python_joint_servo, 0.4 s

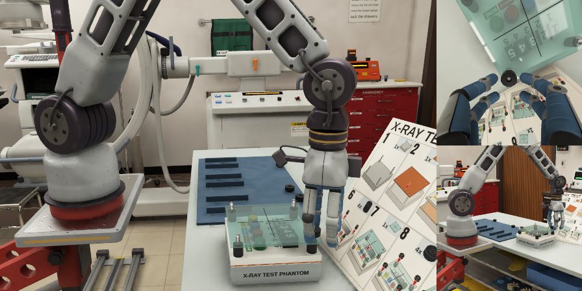R joints 27 30 109 0 41 -90, 747 -235 101, 1 0 -100, 45 89 0, 37, tips 18 -27 147, 18 26 147, -18 26 147, -18 -26 146. Torso joints 425. Base. Camera 540 -774 405, 5 96 -26, 100 -6 -3
arm.servo_j([0.463, 0.532, 1.894, 0.005, 0.712, -1.566])
arm.gripper.move(0.037)
arm.move_thumb(0.018, -0.027, 0.147)
arm.move_index(0.018, 0.026, 0.147)
arm.move_middle(-0.018, 0.026, 0.147)
arm.move_ring(-0.018, -0.026, 0.146)
torso.move(0.425)
base.move(0.000, 0.000, 0.000)

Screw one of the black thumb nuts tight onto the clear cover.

arm.servo_j([0.434, 0.517, 1.923, 0.003, 0.695, -2.531])
arm.gripper.move(0.033)
arm.move_thumb(0.018, -0.024, 0.147)
arm.move_index(0.018, 0.023, 0.147)
arm.move_middle(-0.018, 0.023, 0.147)
arm.move_ring(-0.018, -0.023, 0.146)
